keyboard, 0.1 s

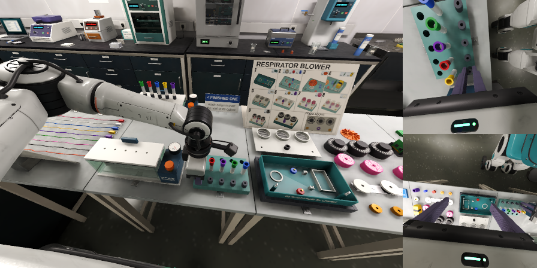R 415 149 106, 0 100 0, -99 0 16, 128. L -8 467 239, -1 100 0, -14 0 -99, 17. Base. Head 9 46. Camera 516, 0 71 70, 100 0 0

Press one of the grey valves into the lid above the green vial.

L> r6 x7
